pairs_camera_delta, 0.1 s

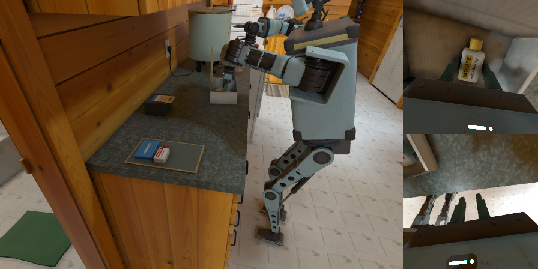R 302 -476 1453, 0 83 56, 10 -55 83, 24. L 142 -276 1383, -15 82 56, 8 -55 83, 55. Base. Camera 564, 1 -83 -56

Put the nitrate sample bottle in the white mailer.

R: position x=+0 y=+0 z=+0 | L: position x=+0 y=+0 z=+0 rotation rx=-0.2 ry=+0.0 rz=+0.0 grip=+4 | base forward=+0 left=+0 turn_left=+0.0
